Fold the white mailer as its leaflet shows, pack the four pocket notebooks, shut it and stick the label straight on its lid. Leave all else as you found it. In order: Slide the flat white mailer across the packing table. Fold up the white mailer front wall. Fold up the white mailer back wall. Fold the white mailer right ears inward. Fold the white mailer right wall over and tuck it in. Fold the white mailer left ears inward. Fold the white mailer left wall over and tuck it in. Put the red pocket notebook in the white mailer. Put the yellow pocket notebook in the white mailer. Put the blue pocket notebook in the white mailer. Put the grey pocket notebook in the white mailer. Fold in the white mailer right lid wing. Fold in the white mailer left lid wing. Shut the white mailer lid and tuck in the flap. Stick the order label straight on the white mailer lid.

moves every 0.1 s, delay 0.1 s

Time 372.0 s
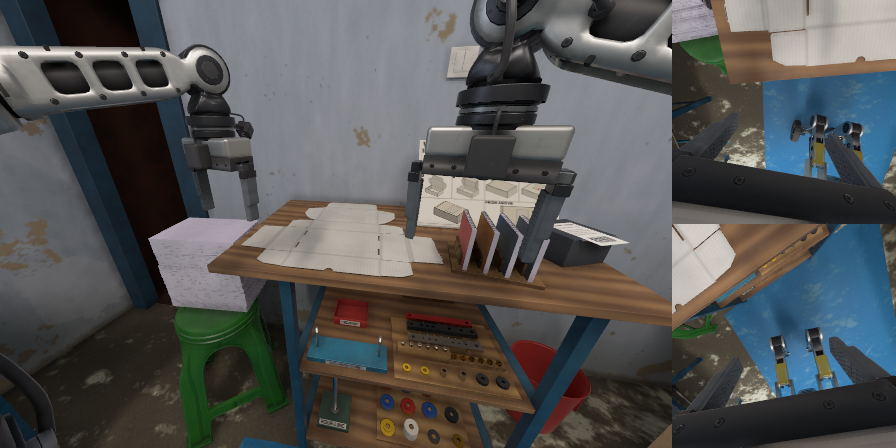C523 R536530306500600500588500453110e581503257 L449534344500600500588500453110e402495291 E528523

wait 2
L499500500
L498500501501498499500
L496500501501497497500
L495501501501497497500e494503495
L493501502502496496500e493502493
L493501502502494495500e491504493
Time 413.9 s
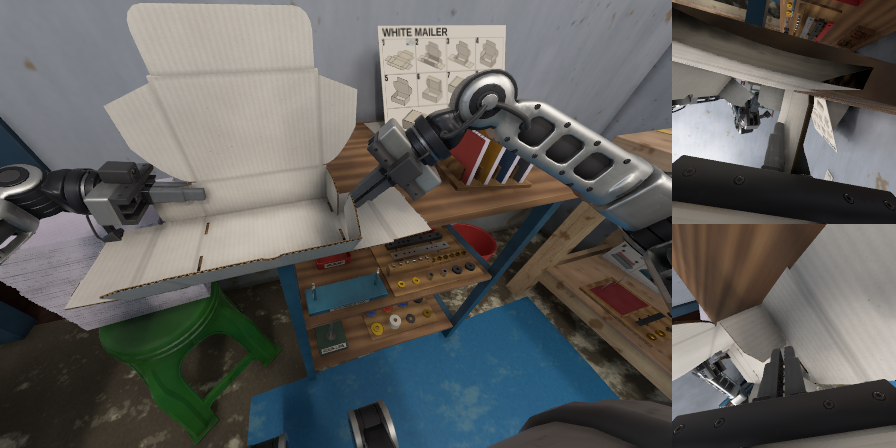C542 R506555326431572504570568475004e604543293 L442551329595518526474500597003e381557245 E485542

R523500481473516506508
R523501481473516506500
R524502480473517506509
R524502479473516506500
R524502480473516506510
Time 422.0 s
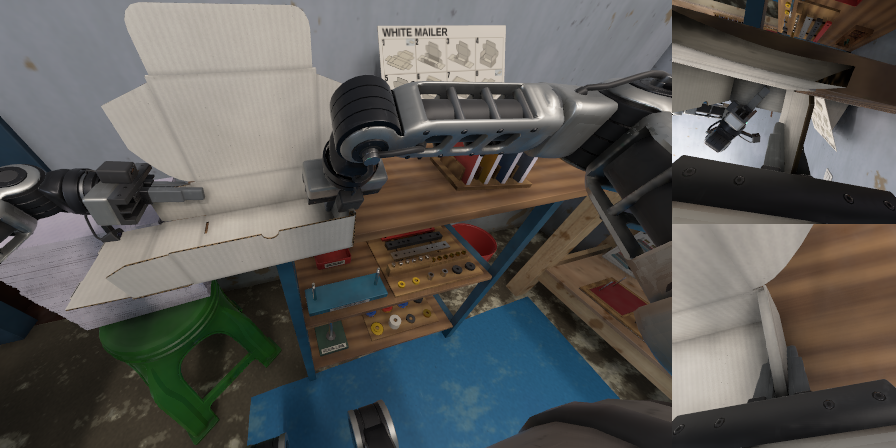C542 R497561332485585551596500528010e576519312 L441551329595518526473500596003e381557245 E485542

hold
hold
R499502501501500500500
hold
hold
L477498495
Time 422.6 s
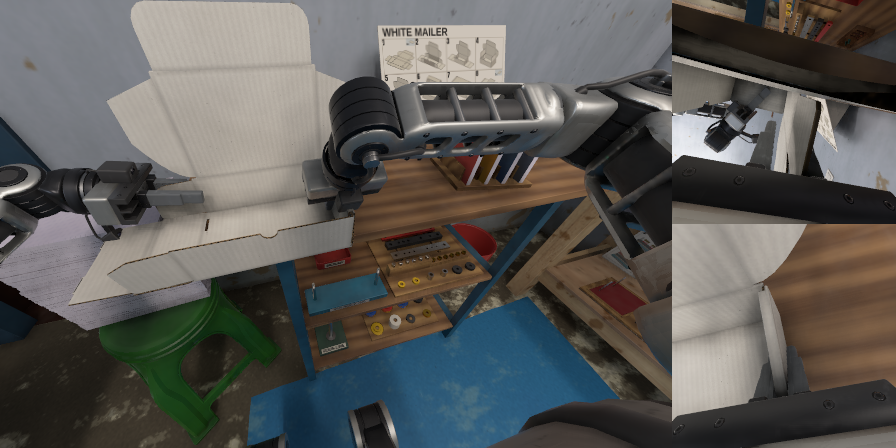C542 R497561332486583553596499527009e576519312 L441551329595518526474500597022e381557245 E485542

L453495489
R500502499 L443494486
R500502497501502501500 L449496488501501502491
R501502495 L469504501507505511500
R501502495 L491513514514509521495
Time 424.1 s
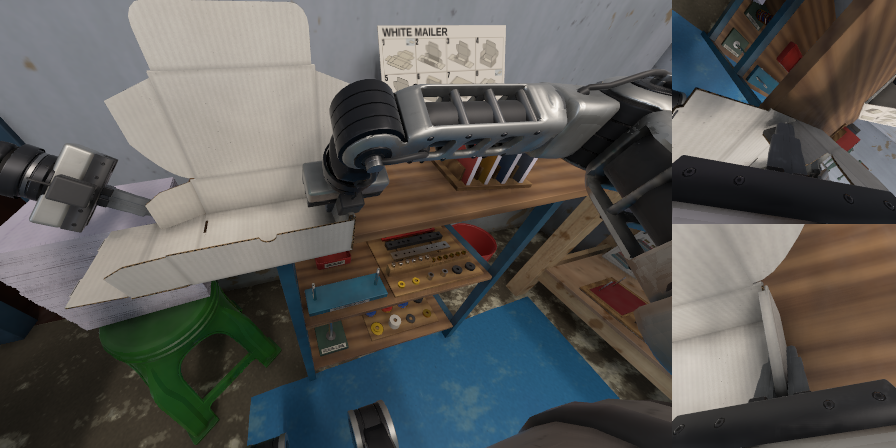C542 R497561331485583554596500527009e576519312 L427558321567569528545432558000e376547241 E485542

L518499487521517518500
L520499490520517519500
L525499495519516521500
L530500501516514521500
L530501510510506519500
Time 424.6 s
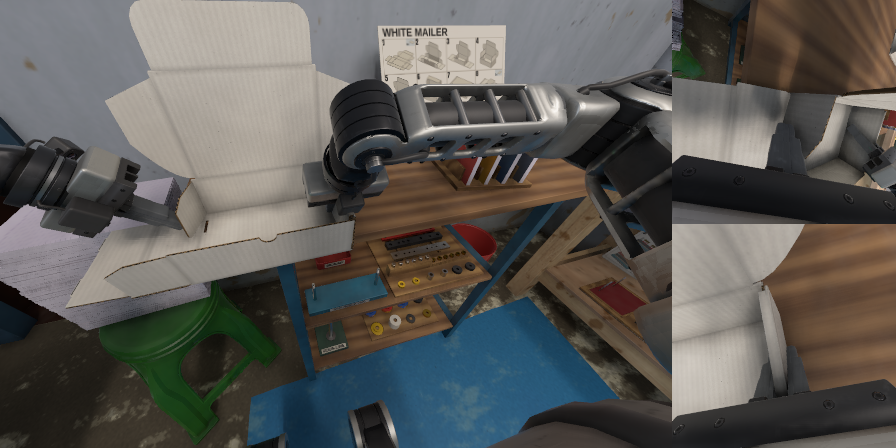C542 R497561331485583554596500526009e576519312 L438558316550578539581443512000e375546239 E485542

L527501518506499517500
L521501526504496514500
L514502530503495511500
L506501520502497506500
L501500504
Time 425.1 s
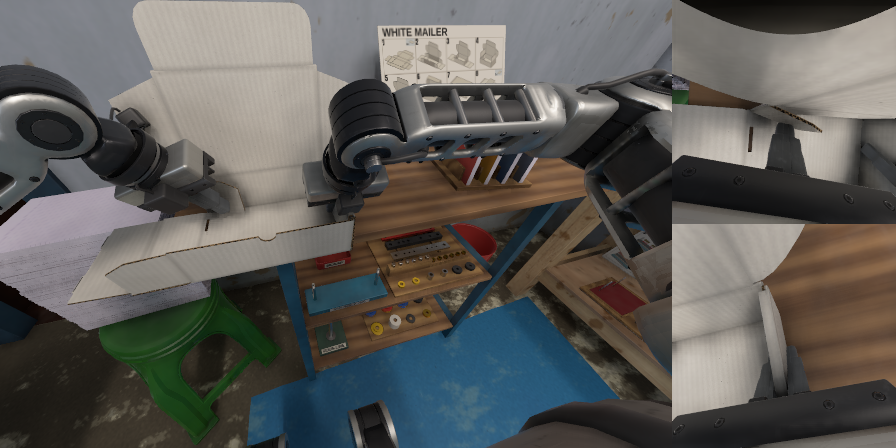C542 R497561331486583553597500525009e576519312 L449558328526584547594466509000e385543260 E485542

L492499482499500499500
L485497465496501496500
L479488459491502490500
L476479459486503485500e478490462
L477472458486504483500
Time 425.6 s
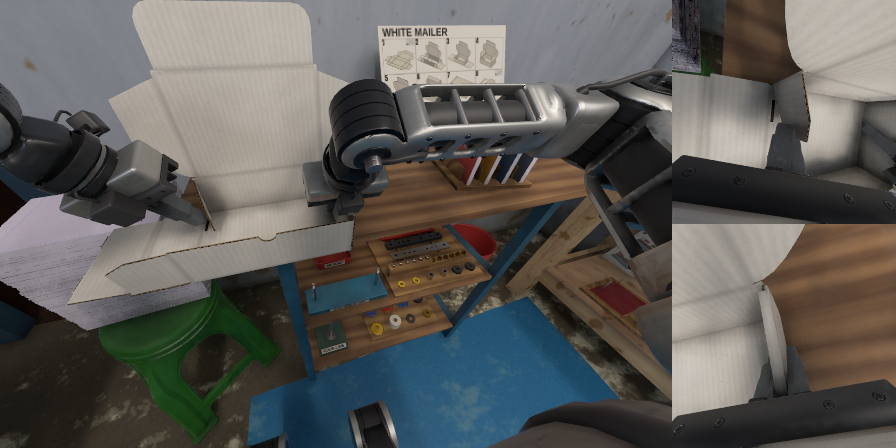C542 R497561331486583554597500525009e576519312 L442555313535585539590458511000e379542250 E485542

L480470457488503483500
L485475454490503485500
L491481450491502486500
L499492448493501489500
L506504451495501492500
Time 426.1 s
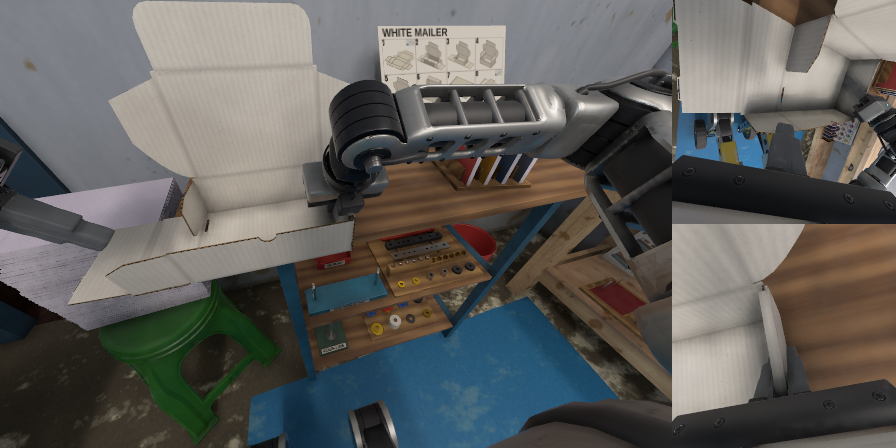C542 R497561331486583554597500525009e576519312 L434542288559578521576437517000e370537227 E485542

L507521467496501494500
L506534484
L509536499
L510530509
L500517519499500501500
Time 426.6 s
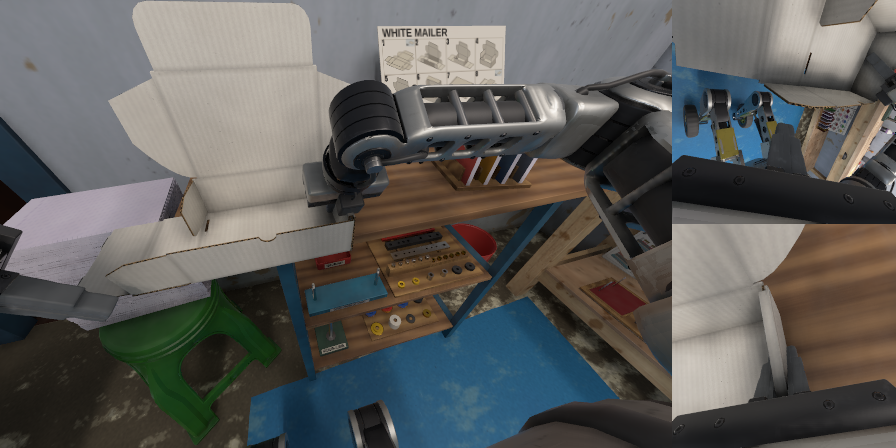C542 R497561331486583554597500525009e576519312 L438556278564575517572433519000e369532206 E485542

L488505527499500502500
L487499533499500504500
L495498535499500505500e505517544
L505498535499499506500e508512547
L514498532499499506500e512507549
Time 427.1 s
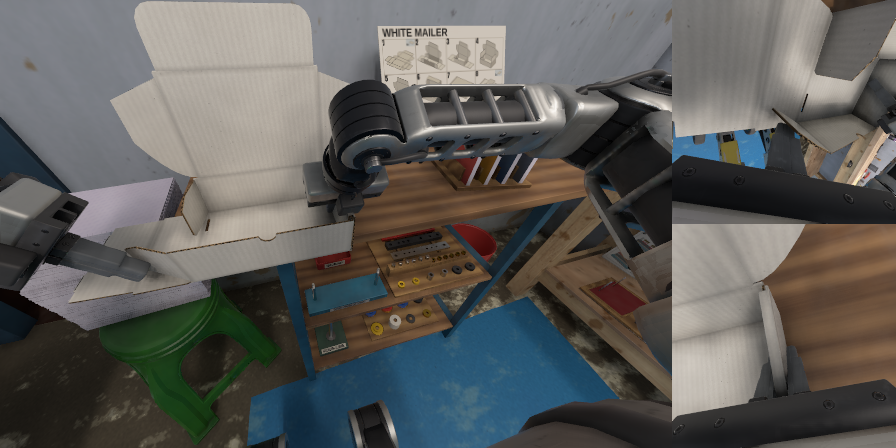C542 R497561331487583554597500525009e576519312 L435558294560579515576438520000e370542224 E485542

L523498525499500506500
L530499517499500505500
L534500506499500505500
L534501496499500504500
L531502485499500503500
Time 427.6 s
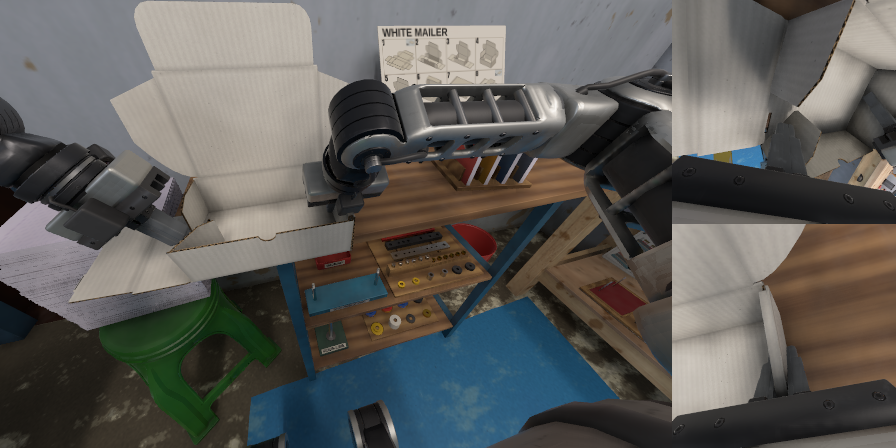C542 R497561331486583554597500525009e576519312 L450558303551585513582447522000e378544247 E485542

L525503478499500503500
L515502484
L506501493500500500500
hold
hold
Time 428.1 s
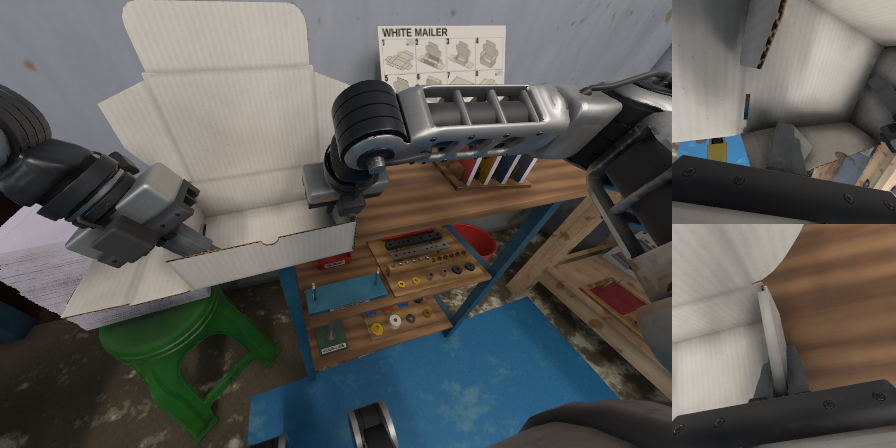C542 R497561330484583553596500529009e577519312 L459558296548587514584450523000e380544252 E485542

L486499512500501495500
L471497524502501491500
L460491522506501487500
L457487511511501485500
L458491493513498485500
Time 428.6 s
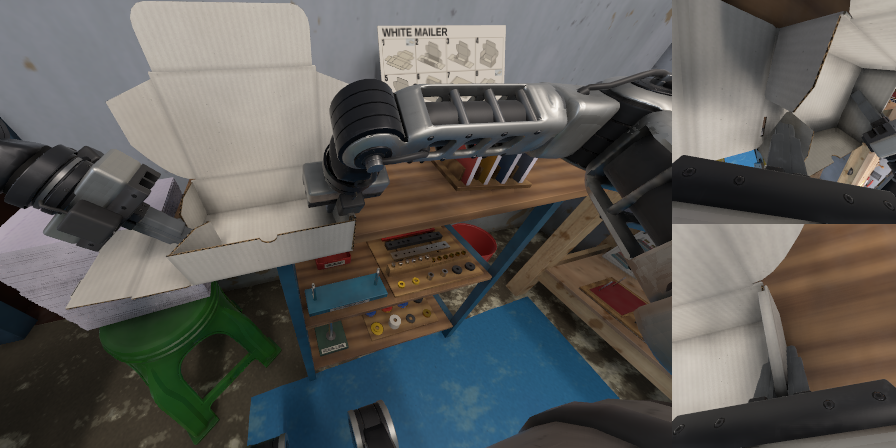C542 R497561331486583553597500526009e576519312 L446555304561577518575437518000e377546244 E485542

L462498477513496486500
L472501471509492488500
L481502473504488490500
L486503475501487491500e506434439
L485505473499486490500
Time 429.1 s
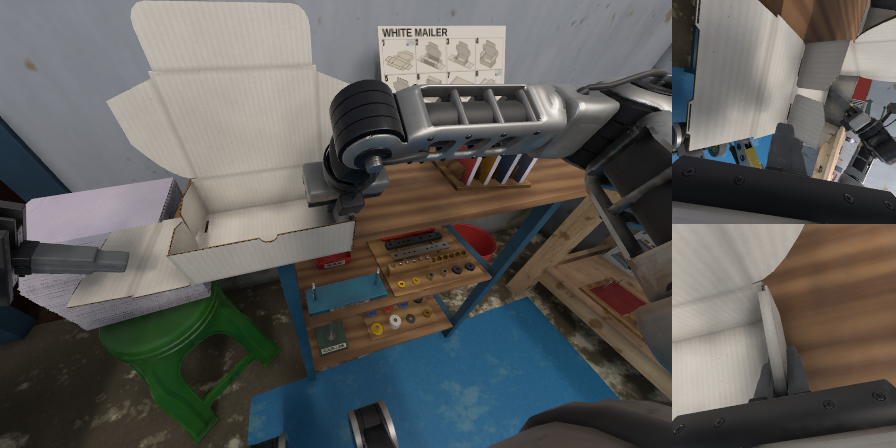C542 R497561331486583554597500526009e576519312 L430555292572557539556419515000e370533204 E485542

L482507471499483488500
L482512472500483488500e525471456
L485520481502488490500e514503469
L489529489503493492500e504524482
L491531498503497493500e496529497
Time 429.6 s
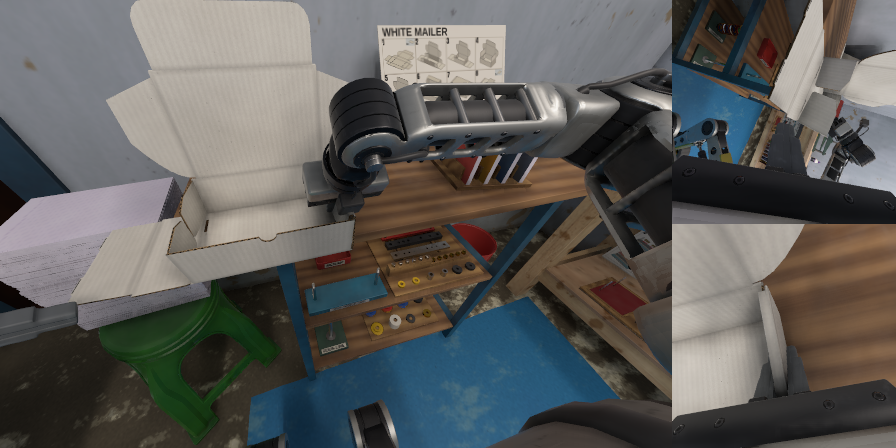C542 R497561331486583554597500526009e576519312 L421562279569542559533409526000e380512180 E485542

L492528507502500495500e491529507
L493518516501501498500e489523515
Re499497500 L494507522e489515519
L496501516
hold
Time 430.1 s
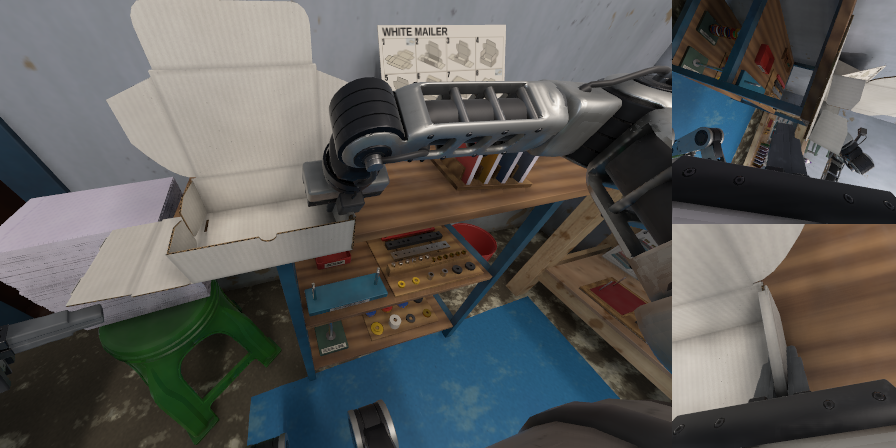C542 R497561331486583554597500526009e576518312 L418571285571536561527407523000e375525184 E485542

hold
hold
L499482501499501501500
L499465501497504503500
L504460503495507507500
L510462505493510509500
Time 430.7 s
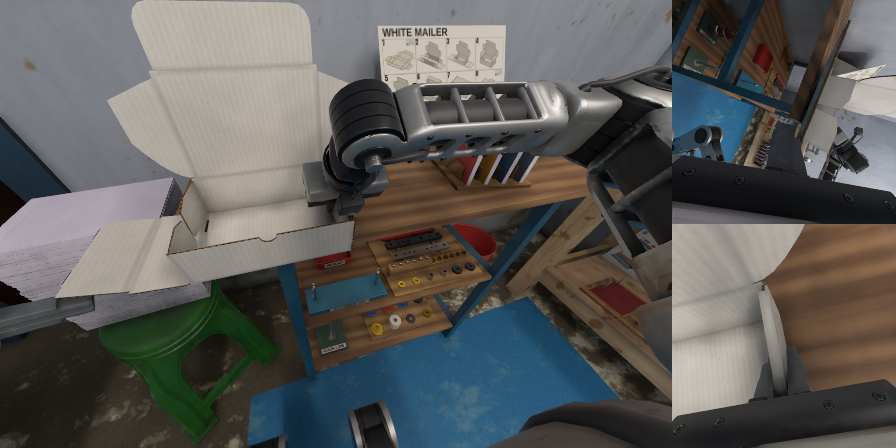C542 R497561331486583554597500525009e576518312 L417564286571539558530408524000e375525184 E485542

L515465508493512510500
L518468512493514510500
L521472518494515509500
L521476524496513508527
L521483530498512506500
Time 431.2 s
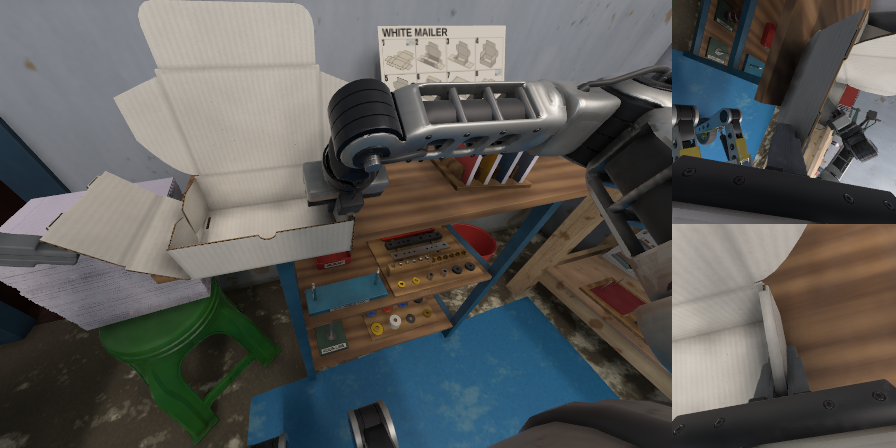C542 R497561331487584553597500524009e576518312 L425545291573559535553419526000e370528203 E485542

L521491534499511504540e502502563
L523497532499508503525e506499553
L525501526499505504516e508498543
L525505518498503508500e509496537
L523508511496501513500e510491531
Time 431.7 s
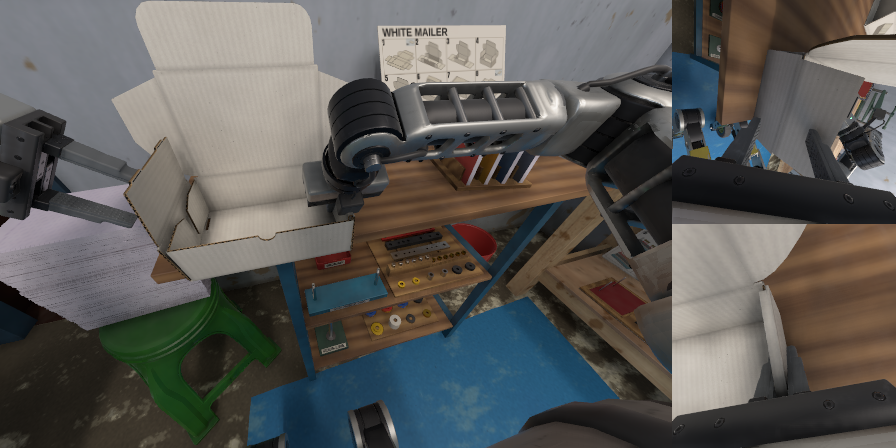C542 R497561331487583553597499525009e576518312 L437541307572566520564425518058e371529234 E485542

L520512507495499519500
L515515506494499524497
L509518506492500528500
L504520507492500530495
L500521508499498529500
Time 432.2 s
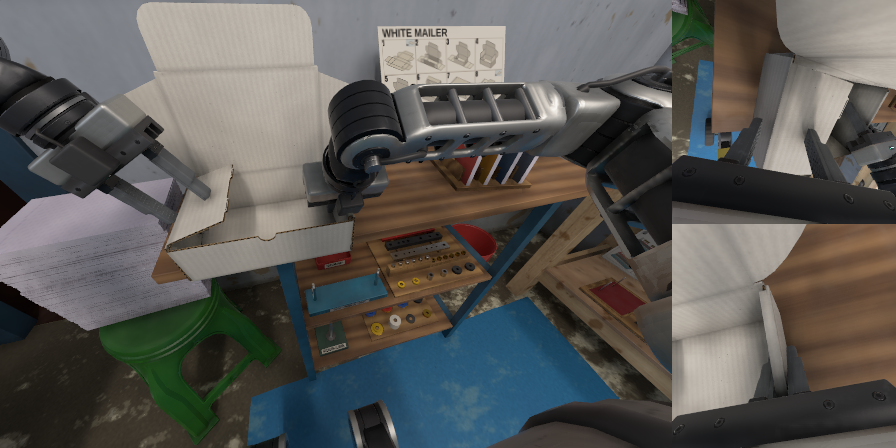C542 R497561331487584553597500524009e576518312 L446547311541590511587457524055e380521253 E485542

L497521509507497527495
L496518510515497524500e510488509
L495515510522498522496e505490503
L495512509527498516500e499496497
L495509509528499510484
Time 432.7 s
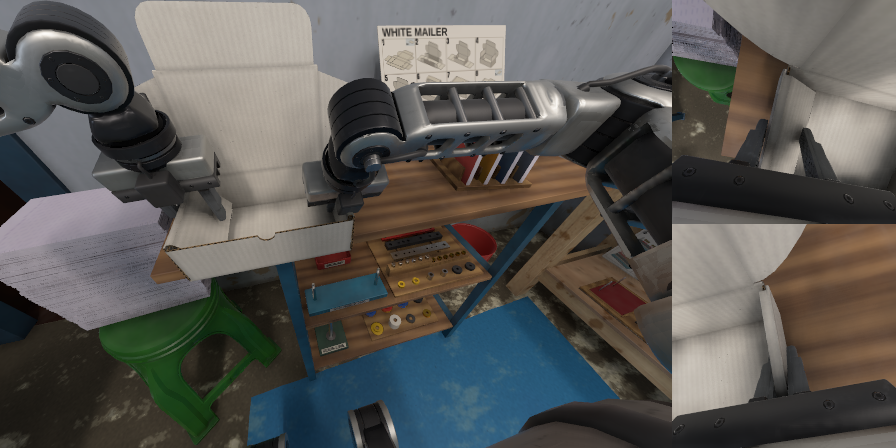C542 R497561331487584553597500525009e576518312 L445557316494595530597498526042e388514262 E485542

L493506505518500505500
L495507500506501501490
L492504498500500501490
L491504498498499501490
L493503499498499501490
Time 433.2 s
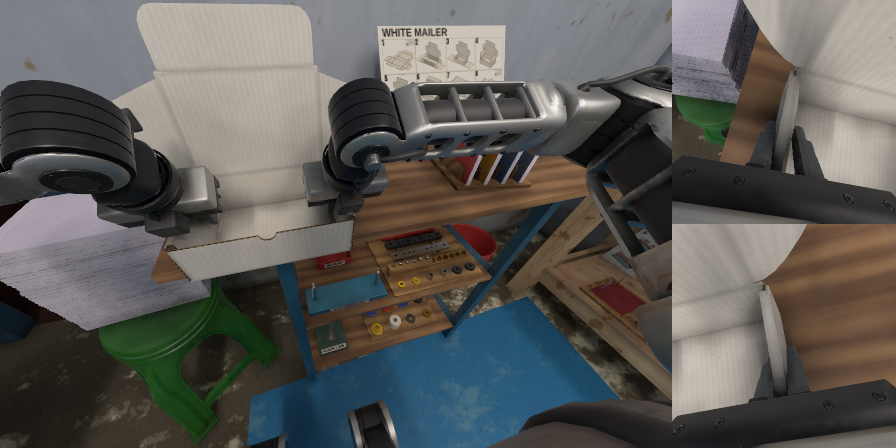C542 R497561331487584553597500525009e576518312 L443559318487582555597499525022e384515258 E485542

L495502500498499501491
L496502500498499502492
L498502500499499502495
L498502501499499501495
L498503501499499500495
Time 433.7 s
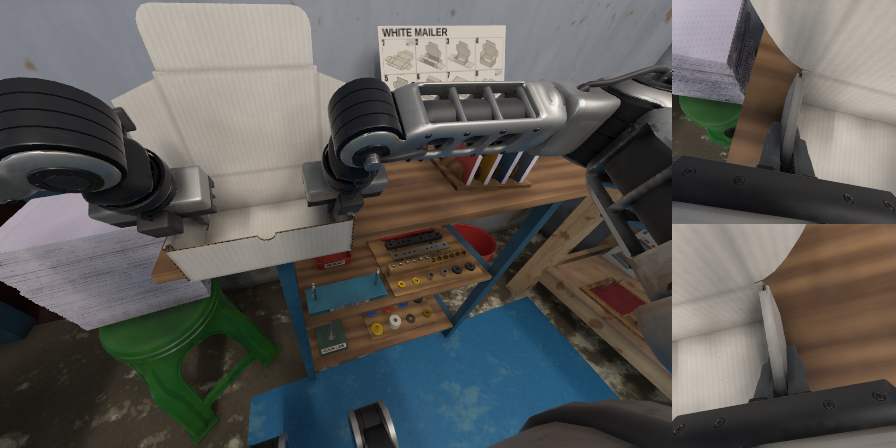C542 R497561331487584553597500525009e576518312 L441558318486582555597500525009e383515257 E485542

hold
L499503501499499500508
L499504501
L499506501
L499511501
L499516500
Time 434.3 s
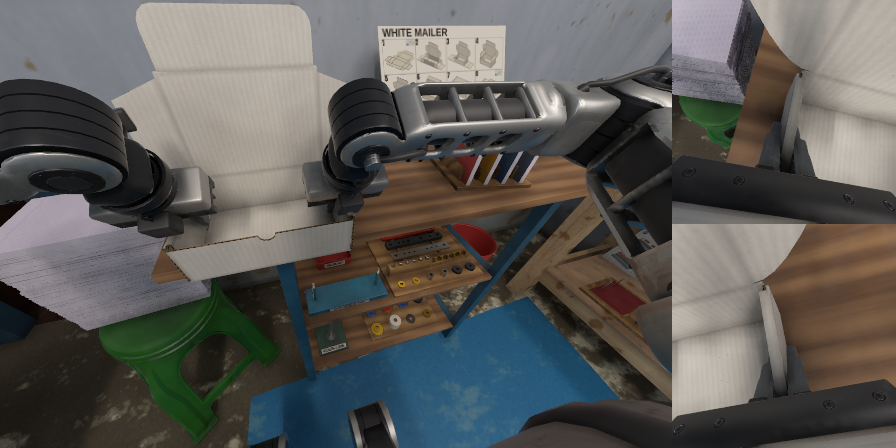C542 R497561331487584553597500525009e576518312 L441558318486582555597500526010e383515257 E485542

L499520500
L499522500
L498523500
L498524500
hold
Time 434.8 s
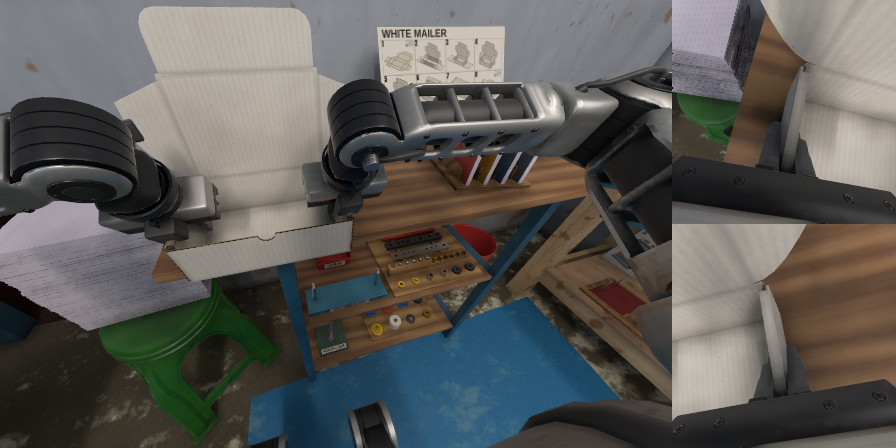C542 R497562331487584552597500525009e575518313 L441562318486584553597499526010e383517258 E485542

hold
hold
L498516501
L498510501
L498504501
R499501502 L498500503
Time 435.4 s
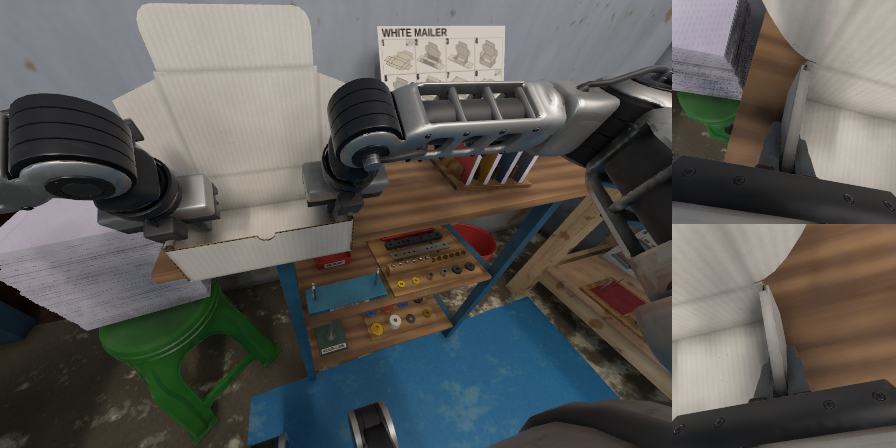C542 R497561331487584553597500525009e576518313 L441561317486584553597500526010e383517258 E485542

R501502507 L500500508
R503502513 L502500515e506496507
R505502519 L504501521
R507502522 L505501524
R506503520 L505501522
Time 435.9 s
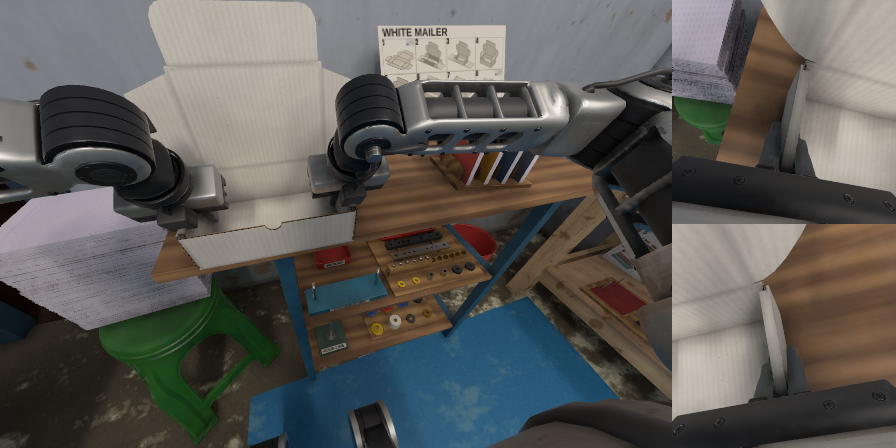C542 R499561338486583554597500525009e579519311 L443561325486584553597500525010e387516262 E485542

R505503515501500500500 L503501517
R502503508 L501501510
R501502504501500500515 L500501505501499501515
L499500503
R500500501 L499499502
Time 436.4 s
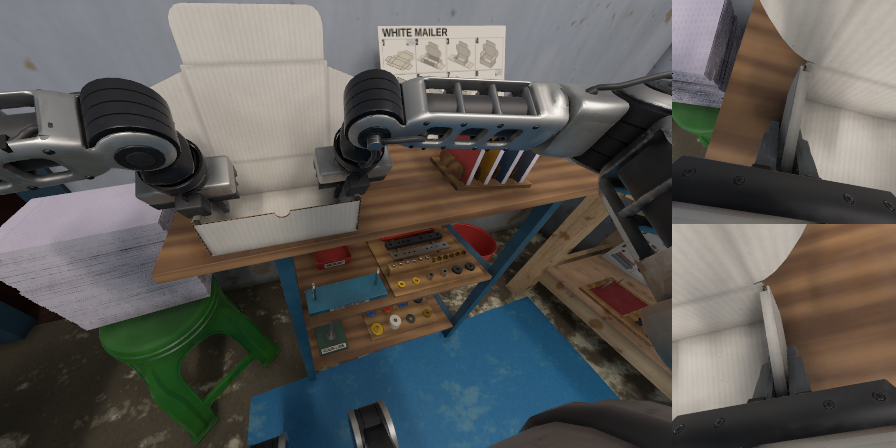C542 R500561342487583554597500525024e580519311 L444561329486584553597500525025e389516265 E485542

hold
L500499500501500500500
hold
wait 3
R500499500 L500499500
R500495500e500494500 L500495500e500494500
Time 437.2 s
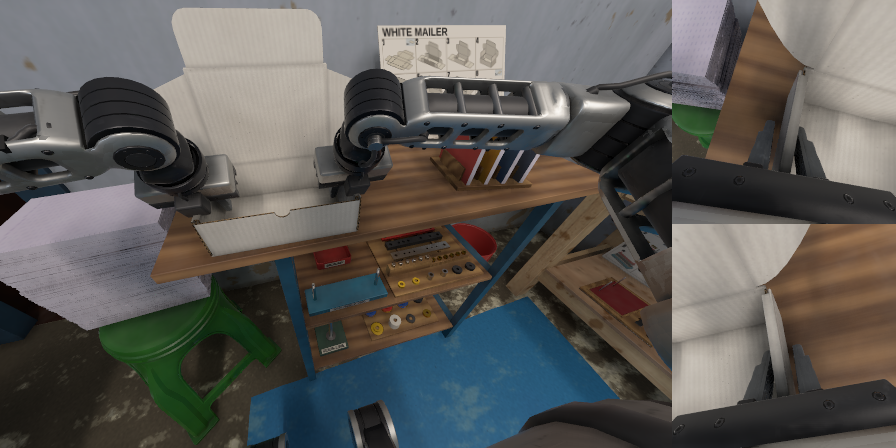C542 R500561342486583554597500525024e580519311 L444560329485583554597500526025e389516264 E485542

R500488500e500487500 L500489500e500487500
R500483500e500482500 L500483500e500482500
R500479500e500479500 L500479500e500479500
R500474500e499477500 L500474500e500476500
R500473500e499476500 L500473500e501476500
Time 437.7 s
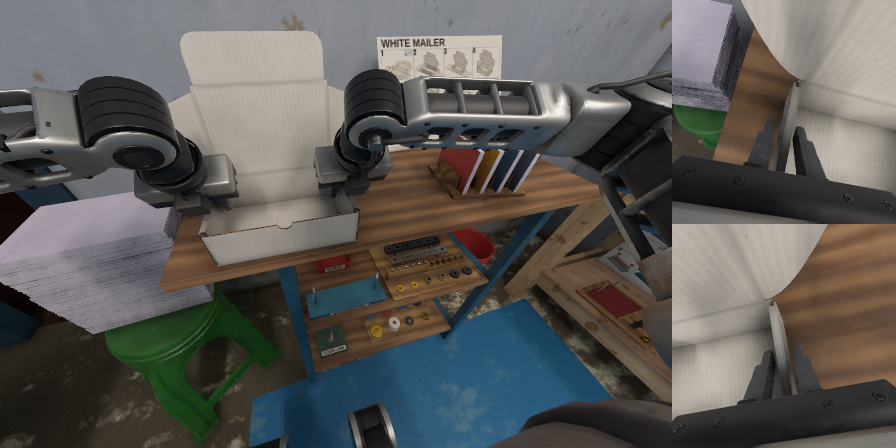C542 R500560342486583554597500525024e580517311 L444560329485583554597500526025e389514264 E485542

R500477500e499478500 L500477500e500478500
R500479500e500478500 L500479500e500479500
R500479500e500478500 L500479500e500479500
R500479500e500479500 L500479500e500479500
R500479500e500479500 L500479500e500479500
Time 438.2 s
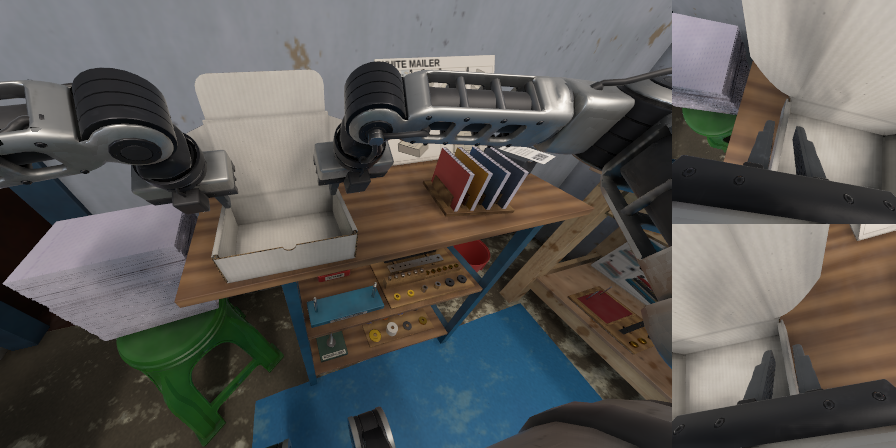C542 R500559342486583554597500525024e580518311 L444559329485583554597500526025e389515264 E485542

R500480500e500479500 L500480500e500479500
R500480500e500480500 L500480500e500479500
R500479500e500480500 L500480500e500480500
R500479500e500480500 L500480500e500480500
R500481500e500480500 L500481500e500480500
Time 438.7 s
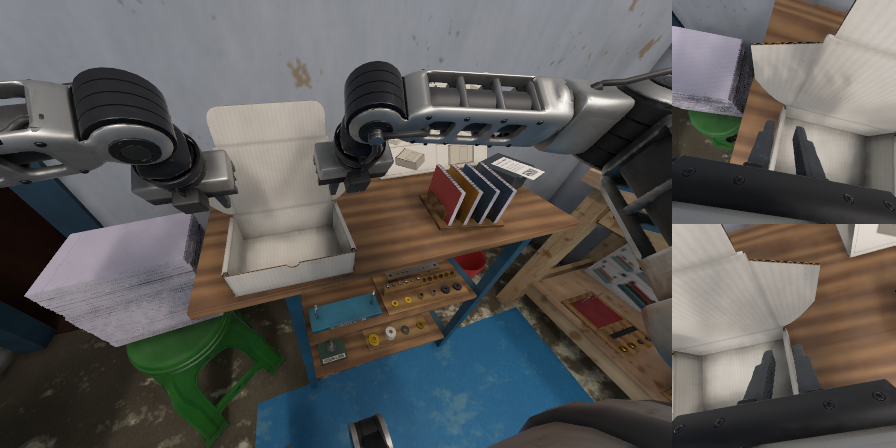C542 R500559342486583554597500525024e580518311 L444559329485583554597500526025e389515264 E485542

R500481500e500480500 L500480500e500480500
R500481500e500480500 L500481500e500481500
R500484500e500482500 L500485500e500482501
R500490500e500487501 L500491500e500486501
L500496500
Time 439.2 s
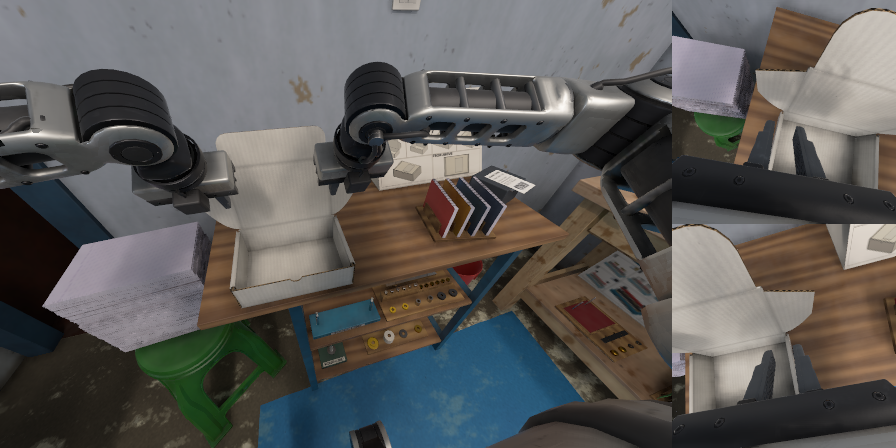C542 R500560342486583554597500525024e580519311 L444559329485583554597500526025e389515264 E485542

hold
hold
hold
hold
R513501500494516503500 L497503492495500499500
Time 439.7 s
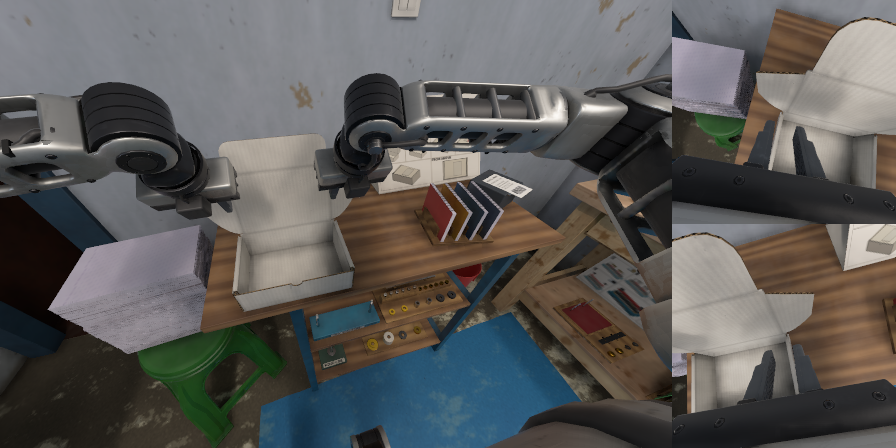C542 R500561342486583554597500525024e580520311 L444561329485583554597500526025e389516264 E485542

R527503499488531507500 L493507484491500497500
R531504499486536508500 L491508481489501497500
R531504499486537508500 L490508480489501497503
R531505499487537508500 L490508481489500497500
R532504499487537508500 L491508481489500497500
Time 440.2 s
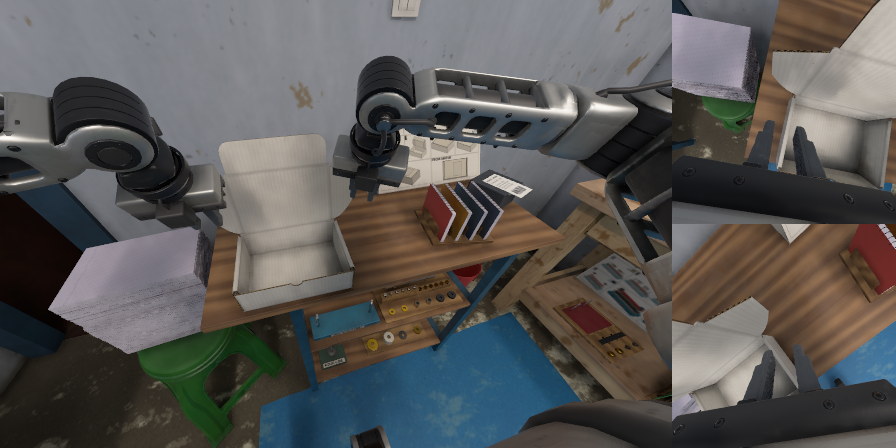C542 R513563342501592540596511473024e583521309 L440564321489591541597500525028e385518260 E485542

R532504500487537508500 L491508481489501497500
R531504501488538508500 L491509480489501497500
R530504501490538507500 L491509480489500498500
R530504502492538506500e518501488 L491508481490500498505
R530504503493539506500 L491508481490501497500
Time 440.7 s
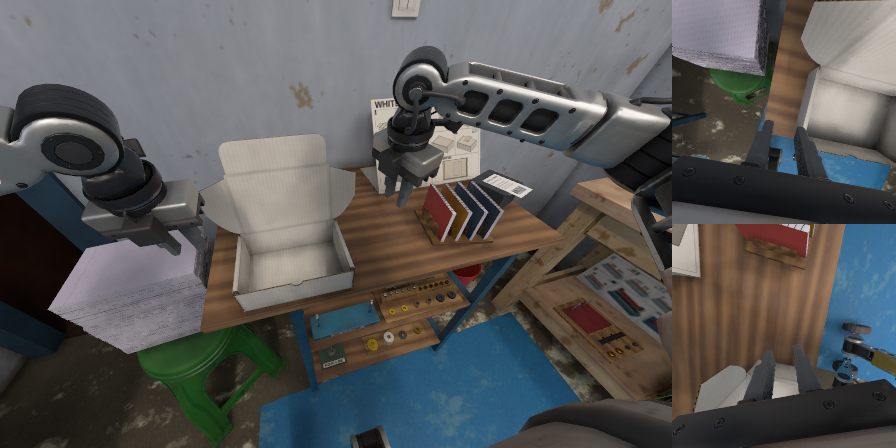C542 R532565342506599513545509411024e594524303 L435569309495598520597500524028e380521254 E485542

R530503503494539506503 L491508480489501497500e494502490
R530504504495539505500 L491508481489500497500e495499491
R530504505496539503500 L491507482490500498500e495504492
R529504506498540502500 L494505489493500499500e497504496
R528504507499540501500 Le499500499
